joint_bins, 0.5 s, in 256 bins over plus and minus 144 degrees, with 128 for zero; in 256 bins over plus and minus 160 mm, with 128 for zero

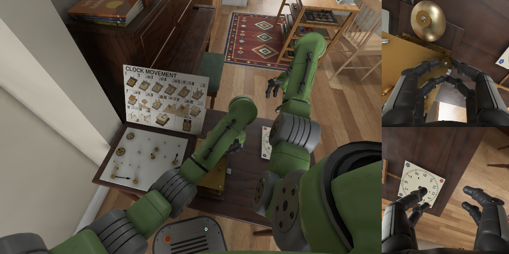R joints 35 23 65 24 59 -146 24, 521 -501 204, 0 0 -100, 100 0 0, 69, tips 18 -43 146, 18 43 147, -18 43 147, -18 -43 147. L joints -55 27 28 57 58 -146 -163, 389 -240 114, 0 0 -100, -10 -99 0, 20, tips 19 18 147, 18 -18 147, -18 -7 144, -18 8 144. Torso joints 696. Base. Camera 104 -19 751, 55 -12 -82, -21 -98 0

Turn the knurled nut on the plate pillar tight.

128 128 128 128 128 128 128 141 128 128 128 128 128 128 128 128 128 128 128 128 128 130 133 117 122 135 172 57 128 131 128 128 124 128 128 118 130 128 137 130 128 128 128 128
